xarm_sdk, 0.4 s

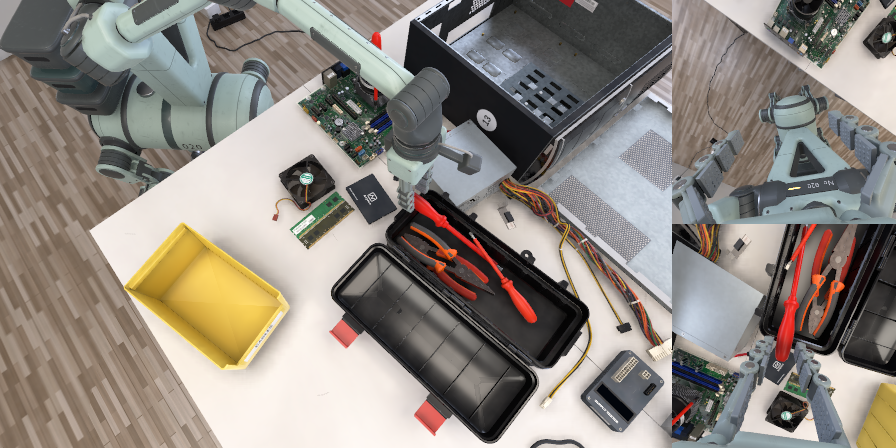R 690 -428 138, 12 -1 -99, -54 -84 -6, 33. L 372 23 326, 0 0 -100, 0 -100 0, 116. Camera 610 -748 764, -8 37 -92, 99 9 -5
right.set_servo_cartesian([689.7, -427.9, 138.4, -176.8, -6.1, -33.3])
right.set_gripper_position(243)
left.set_servo_cartesian([372.4, 22.8, 326.4, 179.9, 0.0, 0.0])
left.set_gripper_position(850)

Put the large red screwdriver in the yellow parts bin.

right.set_servo_cartesian([699.6, -433.9, 129.0, -176.8, -6.1, -33.3])
left.set_servo_cartesian([372.3, 22.8, 326.6, 179.9, 0.0, 0.0])
